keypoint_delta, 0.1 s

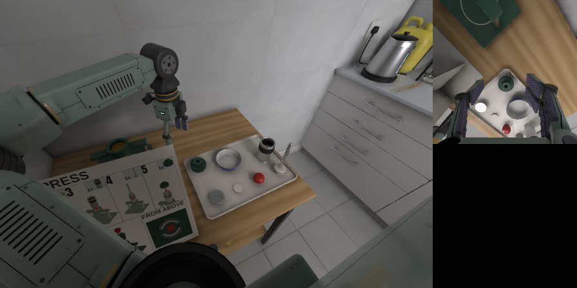R -140 408 430, -1 100 0, 30 0 95, 81. Base. Head -26 47. Camera 576, 0 73 69, 100 0 0

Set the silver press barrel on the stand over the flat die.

R552503504508500498496500502 B500500500 E501500
